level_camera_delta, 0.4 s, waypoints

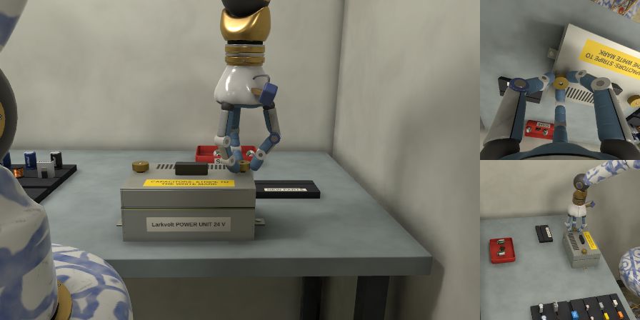R 8 174 632, 0 100 0, -99 0 16, 22, tips 0 -18 147, 19 10 147, -15 10 147. Base. Camera 274, 0 26 96, 100 -2 0

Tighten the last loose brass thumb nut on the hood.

R500500500500602500482t500513493i482491491m515491491 B500500500
